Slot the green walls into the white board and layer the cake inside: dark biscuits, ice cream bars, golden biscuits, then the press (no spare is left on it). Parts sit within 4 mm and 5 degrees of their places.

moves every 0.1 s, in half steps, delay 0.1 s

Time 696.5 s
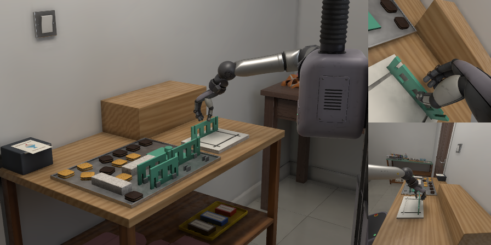C517 R516630694504599491415508552021t512522604i517556605m503555604r490560602e607572676

R458478372506506503500m500501501
R454490362506506503500i500501500
R452498355506508503500
R451504353506508503500
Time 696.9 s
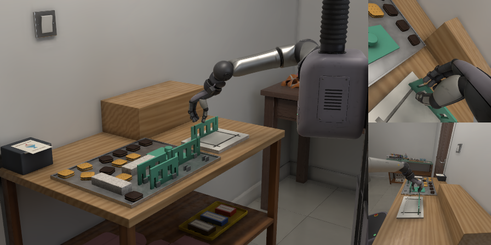C517 R509626675503600494417505555022t512522604i517556605m503557605r490557602e602567677

R451506350506508503500
R451506350506508503500
R452506352506508503500
R459506370506506503500e371462455
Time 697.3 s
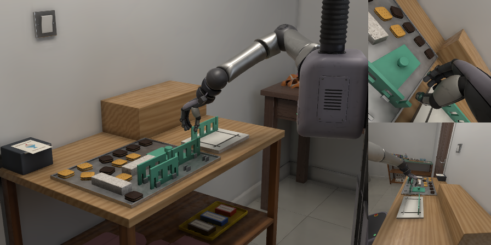C517 R502627652501600498419502559022t512522604i517557605m503557605r490557602e584554675

R467504393504504504500
R480502430
R489500463
R496500484
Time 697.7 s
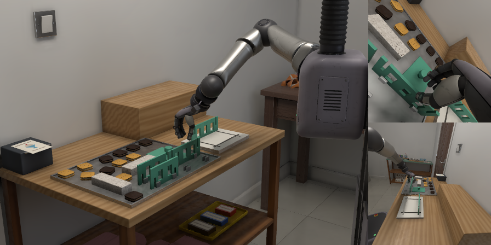C517 R497628637500600501421500561022t512522604i517557605m503557605r490557602e566549669

hold
hold
hold
hold
hold
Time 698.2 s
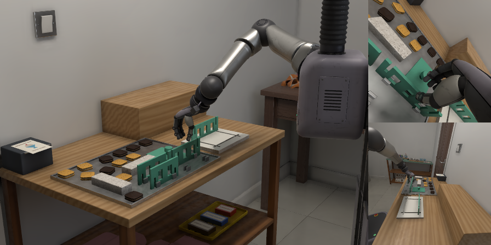C517 R496628636499600500421499561022t512522604i517557605m503557605r490557602e564549668

R501498499
R503498500
hold
hold
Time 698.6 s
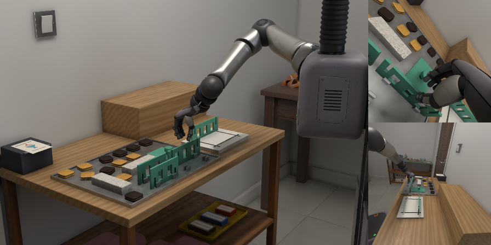C517 R497628636499600500421499561022t512522604i517557605m503557605r490557602e564549668

hold
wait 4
R502516496
R502532496500502497500
R502540496
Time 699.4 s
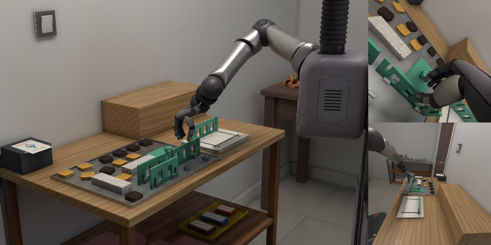C517 R497629636499600500421499561022t512522604i517557605m503557605r490557602e564549668

R500538497
R500526497500500500500
hold
hold
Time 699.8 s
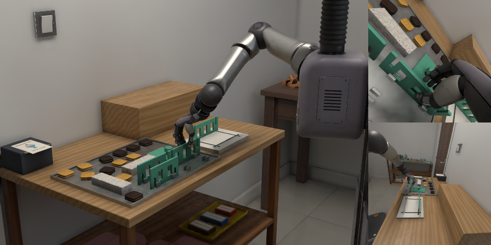C517 R497634636501600500421500562022t512522604i517557605m503557605r490557602e561551667

hold
hold
Rt500506500i500494500m500495500
Rt501515499i501491498m500490497
Rt501515498i501490497m501490496
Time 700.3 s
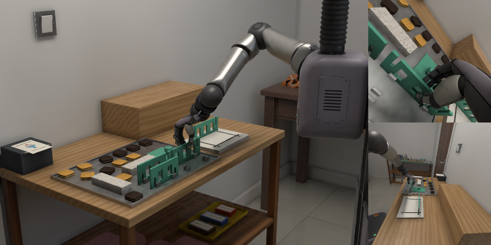C517 R497635636500600500421500561017t513524604i517554606m503554605r490557602e561551667

Rt501513498i500490497m501490496
Rt501509498i499492498m501491496
Rt502514495m500491495
Rt503521492i499491497m500490494
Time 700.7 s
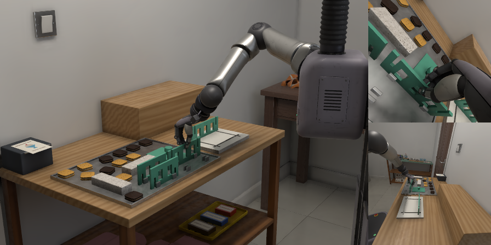C517 R497635635500600500421500561002t513532605i518547604m504546603r490557602e561551667

Rt503524490i499489495
Rt502524489m501490494
Rt502525488
Rt503526487i500489495
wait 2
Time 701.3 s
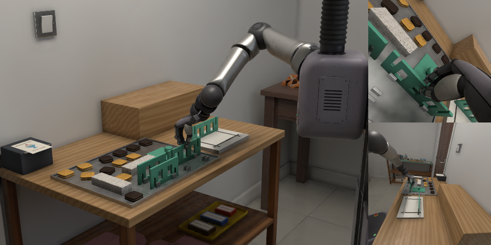C517 R497635635500600500421500561000t513534605i518546604m502546602r489557602e561551667

R501478499
R503460503
R516458526494498494500
R534468553489498488500
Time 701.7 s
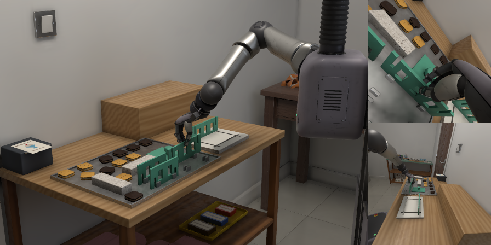C517 R497632636501600500421500561000t513534605i519546604m502546602r489557602e562550667

R555484583483496480500
R567492602479496475500e629536545
R575498613477494473500
R579502618475494471500
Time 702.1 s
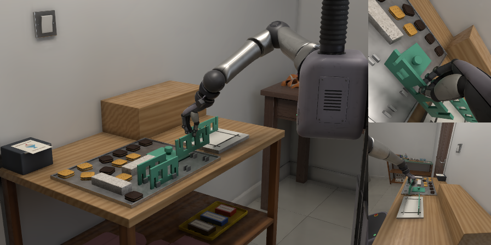C517 R505629649511599492421514559000t513534604i519547604m502546602r489557602e577551673

R581502619474494470500
R582504621474492470500
R584504622474492470500
R582504618475492471500
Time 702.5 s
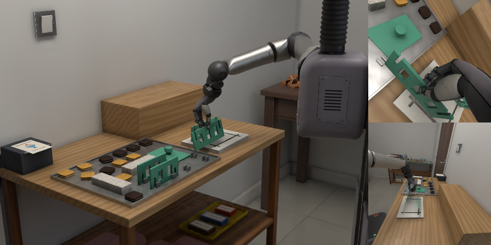C517 R518629668527594479423534554000t513534604i519547604m502546602r489557602e595561677

R573504605479494473500
R558502583484494477500
R537500553
R519498526495498491500
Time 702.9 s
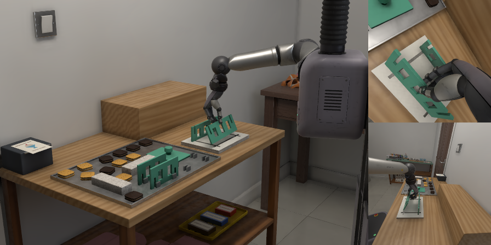C517 R529630684541586469427551547000t513534604i519547604m502546602r489557602e602567677

hold
hold
hold
hold
R501508499498502504500
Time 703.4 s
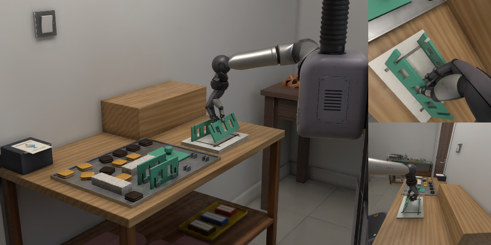C517 R531630686543585468428553545000t513534604i519547604m502546602r489557602e602567677

R501518499496504507500
R501522499
R501520499496502504500
R499516499
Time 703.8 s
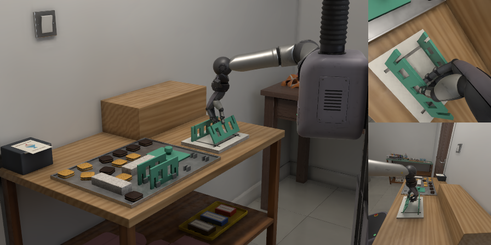C517 R531632686540585466428552545000t513534604i519547604m502546602r489557602e603568677

R499514499
R494510503
R493506504501500501500
R500502500508500509500
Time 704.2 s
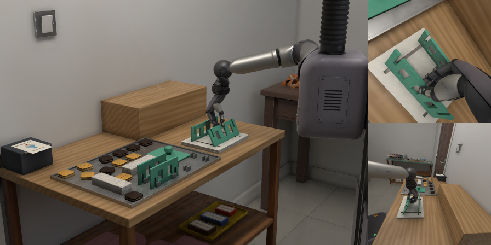C517 R531635686540585465428552545000t513534604i519547604m502546602r489557602e602567677

R507498493514500517500
R514494486519500526500
R517494483523500530500e581580472
R520494481526500533500e587584461
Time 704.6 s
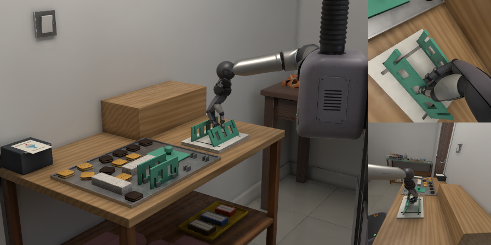C517 R531635686534589470424544547000t513534604i519547604m502546602r489557602e607573676

R522496482529500536500
R523498481530502537500
R523498481529502536500
R519498485522502526500
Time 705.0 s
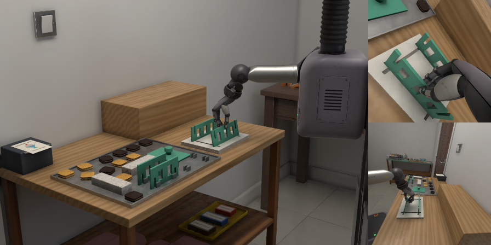C517 R534635684516597483418522552000t513534605i519547604m502546602r489557602e621586670

R510500490
R504500496506500506500
hold
R499500499
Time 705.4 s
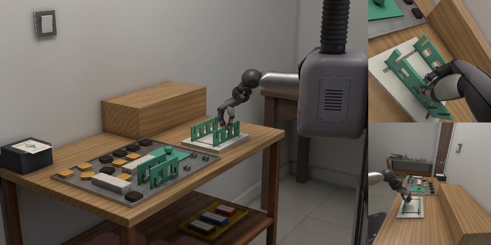C517 R536635683504600493416508554000t513534605i519547604m502546602r489557602e628591664

hold
hold
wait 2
Rt500503499i499494498m501496499
Rt499500500i500499500m500499500
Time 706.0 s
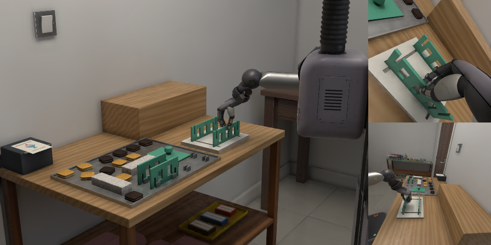C517 R536635683504600493416508554000t513534605i519547604m502546602r489557602e628591664

Rt500499500i500502500m500502500r500502500
Rt500499499i500504500m499503500r500503500
Rt500498499i500505500m499504500r500505500
R500496497t500491499i500508500m499509501r500507500
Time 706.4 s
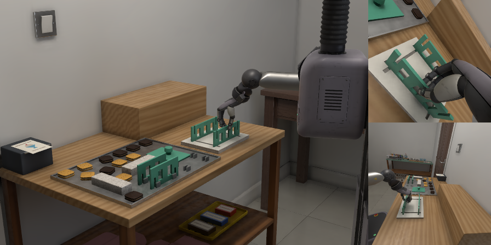C517 R536635683504600493416508554005t513531605i518549604m502548602r489560602e628591664

R499478496i500507501m500509502r500503500
R493458487i499504501m501506502r500499500
R474448461t499497500r500495500
R455452430501502501500m501501501r500493500e461478529
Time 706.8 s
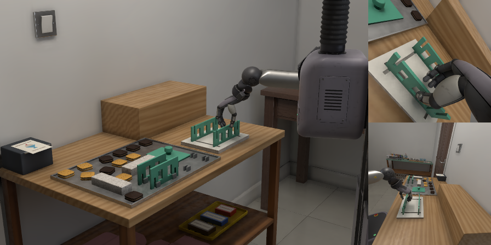C517 R535632682504600493416508554021t513523604i518556605m502556604r489563602e628591664

R436464401e441462543
R425478384504504502500e417438555
R419488375
R419494372504504502500m501500500
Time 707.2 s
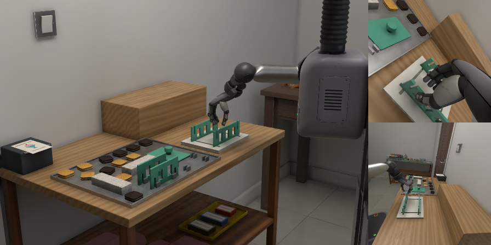C517 R526626667504600494417506555022t512522604i518556605m503557605r489557602e620585670

R421500374503504503500
R422502375503504503500
R421504371503504503500e297350473
R418506365e295394445
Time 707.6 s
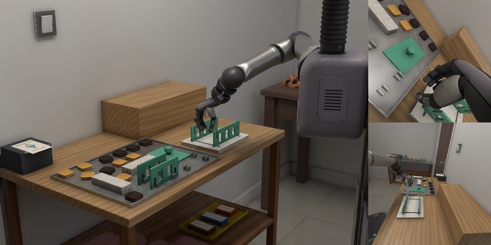C517 R513626648502600496418504557022t512522604i518556605m504557605r489557602e596561677

R415506360501502501500e305430426
R415506360501502501500e321456411
R415506360503504503500e337474399
R417504361e355490392
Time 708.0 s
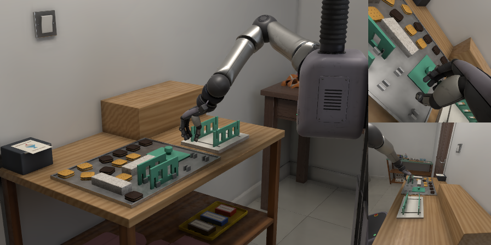C517 R500627628502600498419503559022t512522604i518556605m504557605r489557602e565546667

R417504361503504503500e371502388
R420504364e388512386
R429502377503502503500e409516393
R444502398
